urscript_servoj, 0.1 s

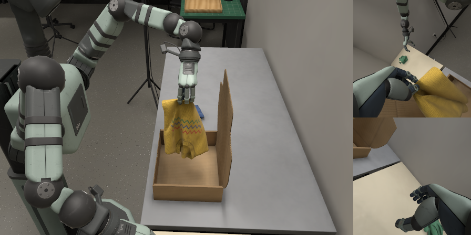R joints 156 7 -65 119 -53 -8 -33, 403 -449 1033, 8 0 -100, 100 -2 8, 59, tips 13 4 104, 17 75 105, 3 76 105, -11 76 102. L joints 145 10 41 76 -8 -62 -55, 487 -27 1162, -1 -1 -100, 0 100 -1, 0, tips 17 -41 101, 24 -50 106, 4 -45 104, -11 -41 102. Torso joints 690. Base. Camera 505 -791 1702, -4 78 -63, 100 5 0
servoj([2.7306, 0.1275, -1.1318, 2.0829, -0.9284, -0.1455, -0.5727]) # right
rq_move(68) # right
set_thumb([0.013, 0.004, 0.104]) # right
set_index([0.017, 0.075, 0.105]) # right
set_middle([0.003, 0.076, 0.105]) # right
set_ring([-0.011, 0.076, 0.102]) # right
servoj([2.5250, 0.1708, 0.7216, 1.3290, -0.1421, -1.0800, -0.9622]) # left
rq_move(255) # left
set_thumb([0.017, -0.041, 0.101]) # left
set_index([0.024, -0.050, 0.106]) # left
set_middle([0.004, -0.045, 0.104]) # left
set_ring([-0.011, -0.041, 0.102]) # left
set_torso([0.690])
set_base([0.000, 0.000, 0.0000])

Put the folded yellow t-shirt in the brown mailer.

servoj([2.7458, 0.1219, -1.1083, 2.0613, -1.0017, -0.1974, -0.6261]) # right
rq_move(66) # right
set_thumb([0.013, 0.003, 0.104]) # right
servoj([2.5144, 0.1680, 0.7253, 1.3119, -0.1532, -1.1026, -0.9735]) # left
set_thumb([0.016, -0.060, 0.090]) # left
set_index([0.017, -0.031, 0.097]) # left
set_middle([0.004, -0.039, 0.101]) # left
